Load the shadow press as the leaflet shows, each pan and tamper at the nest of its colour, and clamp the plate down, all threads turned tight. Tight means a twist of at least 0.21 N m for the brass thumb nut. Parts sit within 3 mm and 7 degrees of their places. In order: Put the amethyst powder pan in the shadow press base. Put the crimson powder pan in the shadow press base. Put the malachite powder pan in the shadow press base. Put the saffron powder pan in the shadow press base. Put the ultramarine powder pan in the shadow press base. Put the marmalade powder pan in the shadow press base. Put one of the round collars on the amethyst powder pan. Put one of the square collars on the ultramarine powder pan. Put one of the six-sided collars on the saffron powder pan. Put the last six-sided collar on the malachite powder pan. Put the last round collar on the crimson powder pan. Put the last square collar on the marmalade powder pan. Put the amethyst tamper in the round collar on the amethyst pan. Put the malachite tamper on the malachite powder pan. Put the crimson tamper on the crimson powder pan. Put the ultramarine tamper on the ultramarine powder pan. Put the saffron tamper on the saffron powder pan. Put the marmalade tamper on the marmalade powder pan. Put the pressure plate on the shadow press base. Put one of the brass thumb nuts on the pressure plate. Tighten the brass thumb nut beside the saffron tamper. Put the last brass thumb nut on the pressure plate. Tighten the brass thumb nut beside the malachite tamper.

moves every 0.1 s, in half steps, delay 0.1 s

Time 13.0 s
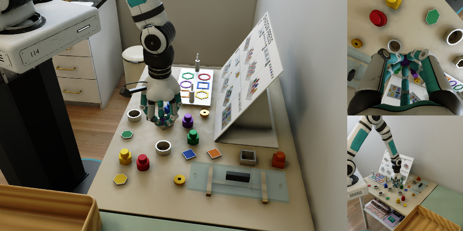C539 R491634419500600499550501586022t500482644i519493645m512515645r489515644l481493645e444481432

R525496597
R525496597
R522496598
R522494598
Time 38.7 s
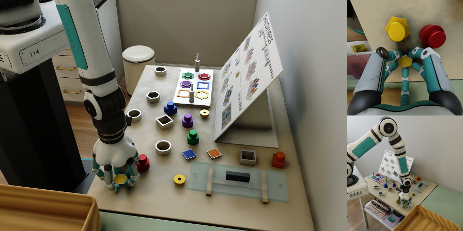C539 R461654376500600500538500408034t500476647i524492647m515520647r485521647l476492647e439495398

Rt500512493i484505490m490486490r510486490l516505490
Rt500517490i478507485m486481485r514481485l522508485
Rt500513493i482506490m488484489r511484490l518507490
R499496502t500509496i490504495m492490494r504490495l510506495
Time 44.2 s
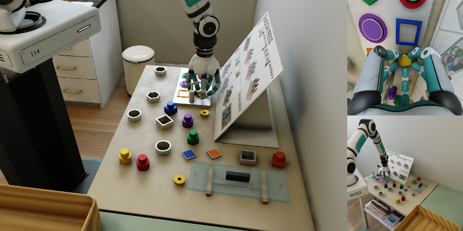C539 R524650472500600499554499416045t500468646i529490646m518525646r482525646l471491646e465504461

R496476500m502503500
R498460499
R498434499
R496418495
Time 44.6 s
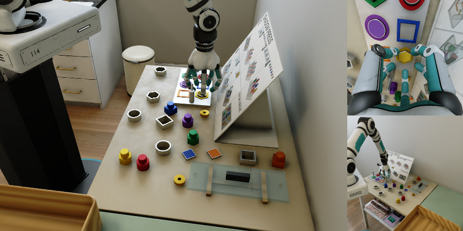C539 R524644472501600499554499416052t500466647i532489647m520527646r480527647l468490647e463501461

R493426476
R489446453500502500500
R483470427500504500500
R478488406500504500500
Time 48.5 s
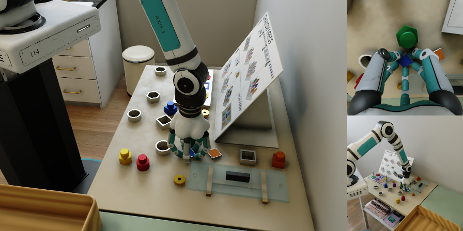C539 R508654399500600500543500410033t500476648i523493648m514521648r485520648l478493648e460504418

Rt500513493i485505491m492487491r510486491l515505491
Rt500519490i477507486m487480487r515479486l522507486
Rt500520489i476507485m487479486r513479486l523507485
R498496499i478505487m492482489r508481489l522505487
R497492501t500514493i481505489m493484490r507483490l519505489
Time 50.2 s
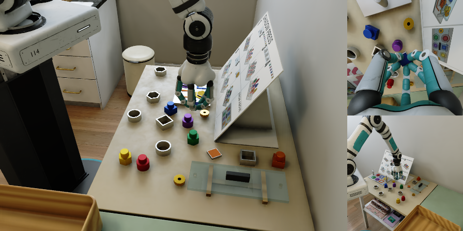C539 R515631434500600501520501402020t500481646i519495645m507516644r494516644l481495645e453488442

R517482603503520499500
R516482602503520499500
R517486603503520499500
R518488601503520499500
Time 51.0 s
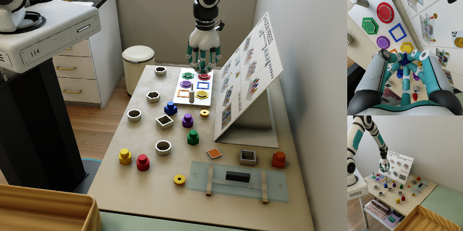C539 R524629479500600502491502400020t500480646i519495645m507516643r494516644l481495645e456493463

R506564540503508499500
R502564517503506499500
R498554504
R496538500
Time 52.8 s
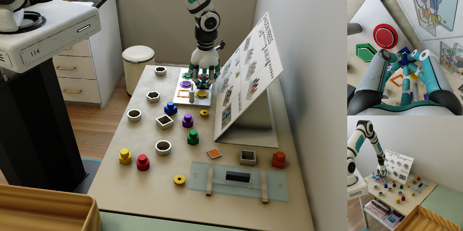C539 R526650486501600504485504401020t500481646i519495645m507516643r494516644l481495645e465507468

R498500499t500513492i482504489m494487491r506486491l518504489
R498498499t500502497i494500496m501496498r499496497l506501496
R496496498t500490500i507496500m509507502r491508502l492496500
Rt500486501i512494502m512512503r487512503l487495501
R497494501t500486502i514494502m513513504r486513504l485494502
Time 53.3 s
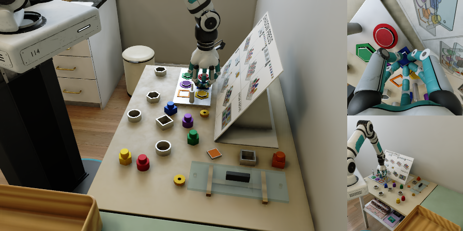C539 R526650486500600504485504401026t500477645i521494644m510517644r490517644l479494644e465507468

R497490501t500493501i509497502m507508502r492508502l491497502
R498476499500498500500m503503501r497503501
R497460494500494500500
R498442478498486499500l501500500
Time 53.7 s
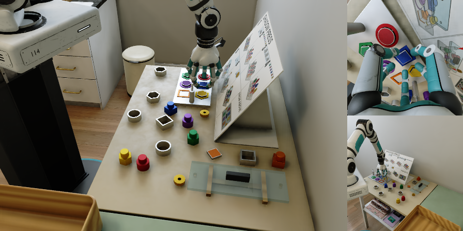C539 R526645486500600504487504401052t500466646i532490647m520527647r480528647l467490647e463503467

R499432461498476499500
R498440440498470499500
R499454427498466499500
R500470420497464501500
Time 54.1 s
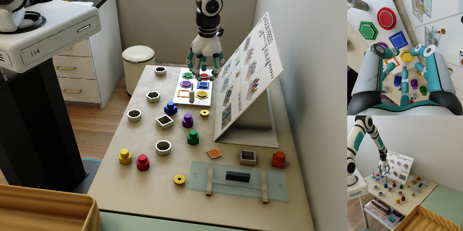C539 R526634476501600503505503400052t500466646i532490647m520528647r480527647l468490647e459496462

R500480420497464501500
R498488424497464501500
R498490424498464499500
R499492427498464499500
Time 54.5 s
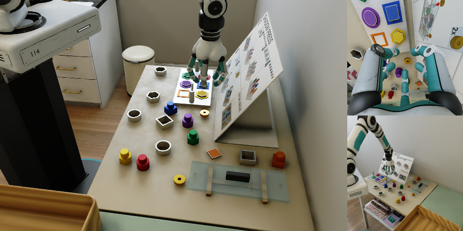C539 R526630456500600502537502407052t500466646i532490647m520528647r480527647l468490647e457492451

R499492429497466501500
R499494429497466501500
R498494428498464499500
R498492428498464499500
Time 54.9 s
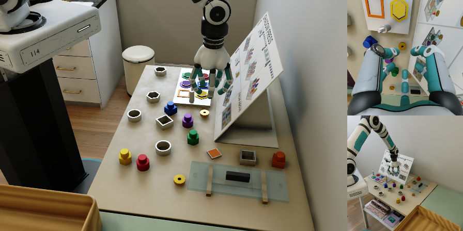C539 R526629442500600501558501418052t500466646i532490647m520528647r480527647l468490647e457492446

R498492428497464501500
R498494428497464501500
R499496427497464501500
R499496422497464501500
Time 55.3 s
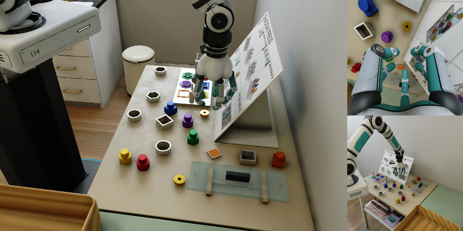C539 R526628424499600499580500441052t500466646i532490647m520528647r480527647l468490647e456492436

R500500420497464501500
R499512418497464501500
R498524419497466501500
R498540433497470501500
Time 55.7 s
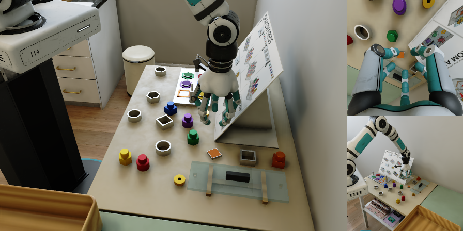C539 R527630408499600498592500462052t500466646i532490647m520528647r480527647l468490647e457494430

R499550452498476499500
R498546474500482500500
R497534489500490500500
R497516496498496499500
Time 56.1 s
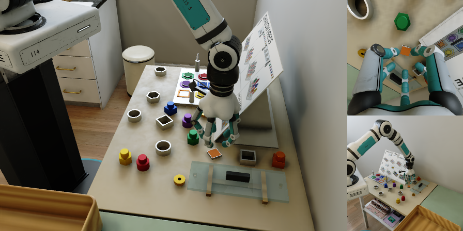C539 R527641399499600497598501479052t500466646i532490647m520528647r480527647l468490647e462503423

R498502499
hold
hold
hold
R497510501
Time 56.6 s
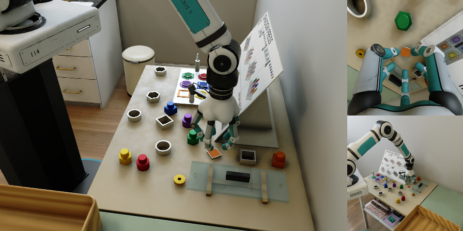C539 R527642399499600496598500479052t500466646i532490647m520528647r480527647l468490647e462504423

R497524501
R497528501
R497524501
R497520501
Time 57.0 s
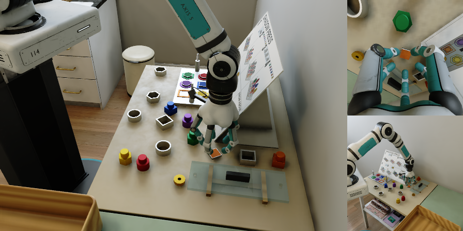C539 R527647399499600496598500479052t500466646i532490647m520528647r480527647l468490647e464507423

R497520501
R498518499
R498516499
R496514498
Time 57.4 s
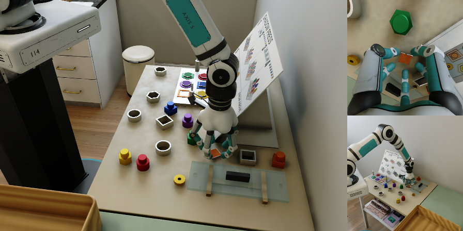C539 R527651399499600496598500479052t500466646i532490647m520528647r480527647l468490647e465510422

R498512499
R498508499
R497504501
R496502500
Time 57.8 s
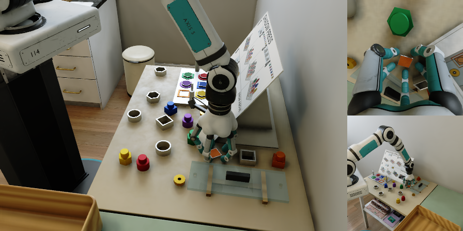C539 R527654399499600496598500479052t500466646i532490646m519527647r480527647l468490647e466512422

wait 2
Rt500503500i497501500m498497500r503497500l503501500
Rt500507500i494502500m496494500r505494500l507502500
Rt500510500i491503500m494491500r506491500l510503500
Rt500511500i489503500m493490500r507490500l511504500
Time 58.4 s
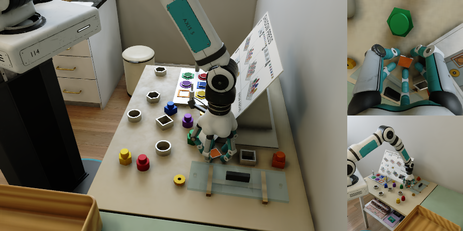C539 R527654399499600497598500479044t500470646i529491646m517525647r483524647l472491647e466512422

Ri490503500m496494500r503495499l505502500
Rt500499500i495501500m500499500r502497499l501500500
Rt500503498i497501498m496495497r504495497l506502497
Rt500510495i488504493m491487493r510487493l515505493
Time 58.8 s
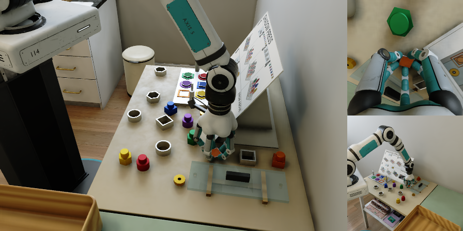C539 R527654399500600497598500479033t500476647i522493647m515520647r486519647l477492647e466512422

Rt500517492i480507488m486480487r515481487l523508487
Rt500518491i477508486m484478485r516479485l523510486
R497498501t500513493i480507488m485480486r514483488l516510490
R497492501i482507489m488483489l516510489
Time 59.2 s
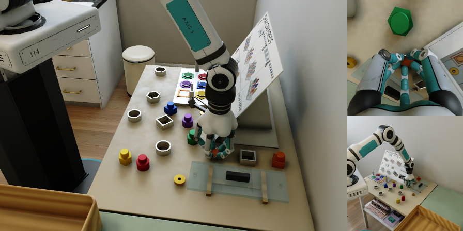C539 R527653399500600496598500479023t500482644i519493645m513517646r488515646l485490645e466512422

R496476503502504501500t500511494i481507489m487482488r514483488l516511489
R496458503500510500500t500512493i480508487m486481486r514483486l517511488
R496446507500518500500
R495438513500526500500
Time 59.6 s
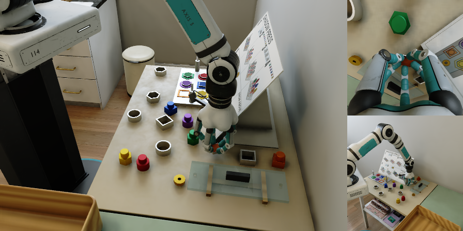C539 R527646400499600497596500471023t500483644i519493645m513518646r488515646l486491644e463506423

R492436523500532500500
R489440533500534500500
R487448541500536500500
R484458546500536500500
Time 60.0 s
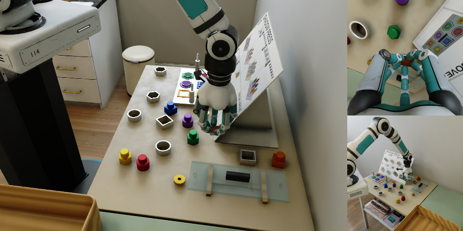C539 R525634406499600497587500451023t500483644i519493645m513518646r488515646l486491644e459498427

R485468549500536500500
R484476551501536498500
R484482551501536498500
R484488551500536500500
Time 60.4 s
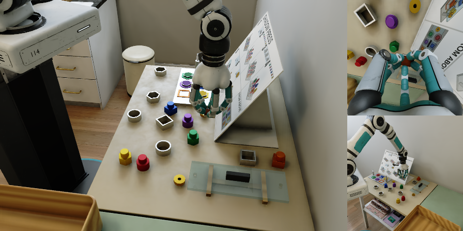C539 R522627419499600497567499426023t500483644i519493645m513518646r488515646l486491644e454490434

R484490551500536500500
R484492551500536500500
R484494551500536500500
R485494549501536498500
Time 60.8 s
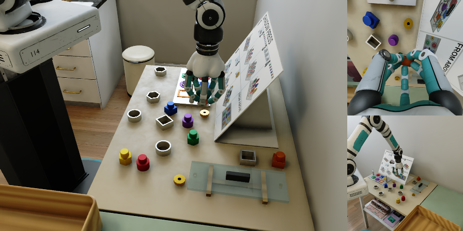C539 R519626430498600497544498410023t500483644i519493645m513518646r488515646l486491644e453487440

R485494549501536498500
R485494549500536500500
R485494549500536500500
R485494549500536500500
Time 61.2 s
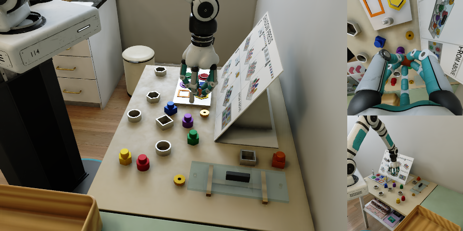C539 R516625441498600497517498401023t500483644i519493645m513518646r488515646l486491644e451485445

R484496551500536500500
R484496551501536498500
R484496551501536498500
R483498552500536500500
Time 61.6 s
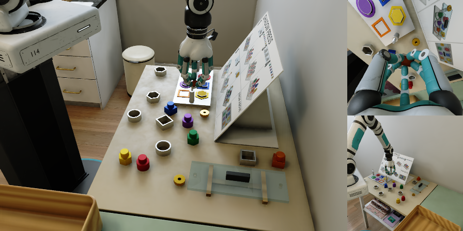C539 R513625453498600498488498401023t500483644i519493645m513518646r488515646l486491644e449484451

R482502554500538500500
R482508554500538500500
R483514552500536500500
R483524552500536500500
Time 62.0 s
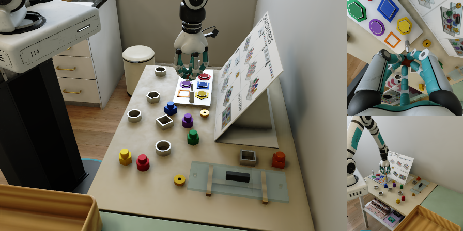C539 R510627465497600498461497408023t500483644i519493645m513518646r488515646l486491644e449484457

R485536549500536500500
R486548543500536500500
R490558531501534498500
R492562519501530498500
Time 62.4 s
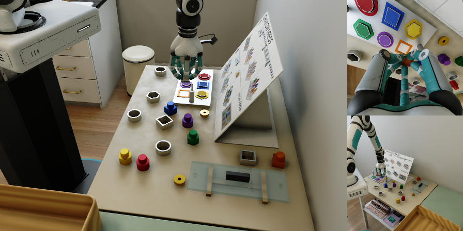C539 R507638475496600499437497422023t500483644i519493645m513518646r488515646l486491644e454490462

R495556509500522500500
R496540503
R498522499
hold
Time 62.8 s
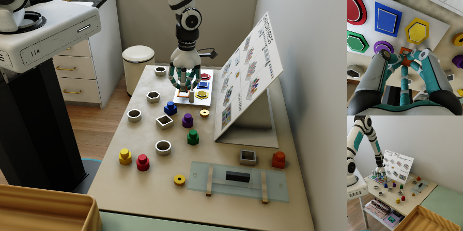C539 R507647476496600499430496429023t500483644i519493645m513518646r488515646l486491644e459497464

hold
hold
hold
hold
R496504498498502499500
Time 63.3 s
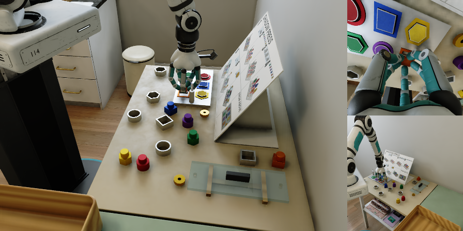C539 R507648476496600499430496429023t500483644i519493645m513518646r488515646l486491644e459497464

R497508496
R499508497
R498508499
R498508499
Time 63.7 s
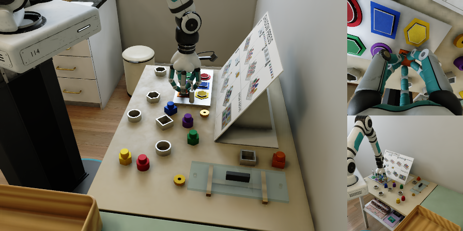C539 R507650475496600498429496430023t500483644i519493645m513518646r488515646l486491644e460498465

R498506499
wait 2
R498500499t500509495i483507489m487483488r512485488l514509490
R498498499t500498499i495503496m495494495r504496495l501504497
Rt500486502i510498500m505507499r495510500l486499501
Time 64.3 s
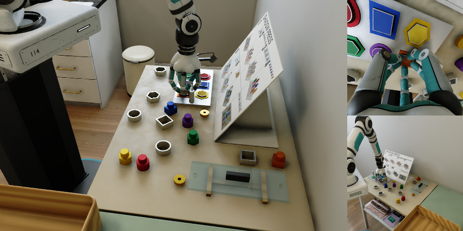C539 R507650475496600498429496429023t500483644i519493645m513517646r488515646l486490644e461499465

R498496499t500481503i515496502m508512501r491514501l481497503
R496494500t500482503i518496502m509514501r490516502l478497503
R496490500t500491501i510497502m506509502r493509502l488498502
R498478499t500498500m502503500r498504500l495500500
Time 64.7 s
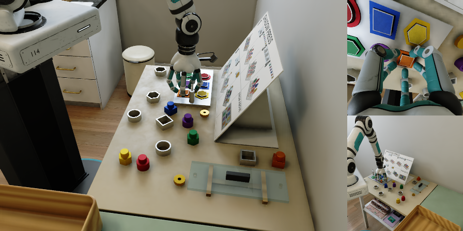C539 R507650475496600498429496429053t500465647i533489646m520528646r480528646l468488647e460498465

R498460499
R498436499
R497418496
R491426479
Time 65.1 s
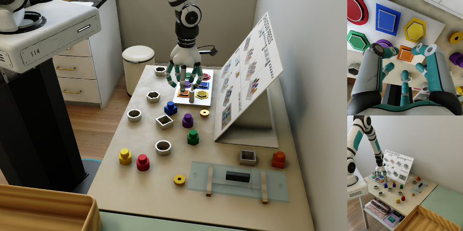C539 R507639475497600498429496429056t500464647i535489647m521529646r479529646l466489646e453489463

R485446456
R480470428501498498500
R475488407
R473500399
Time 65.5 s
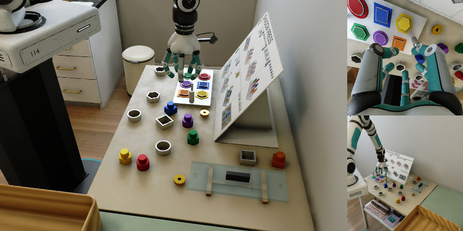C539 R505629466497600499430497429056t500464647i535489647m521529646r479529646l466489646e448483457

R474508397501498498500
R473512399
R473514399500498500500
R473514399501498498500
